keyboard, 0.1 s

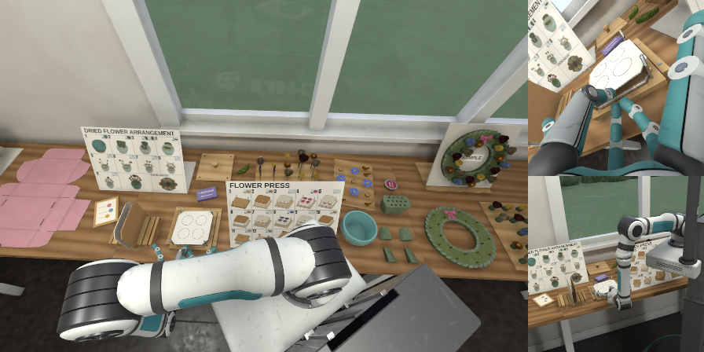R -294 889 276, 3 34 94, -2 94 -34, 12, tips 0 -14 147, 113 -37 129, 8 12 147, -8 12 147, -109 -35 133. Base. Camera 942, 0 82 58, 100 0 0

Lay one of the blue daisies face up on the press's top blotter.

> r1 w3 x1
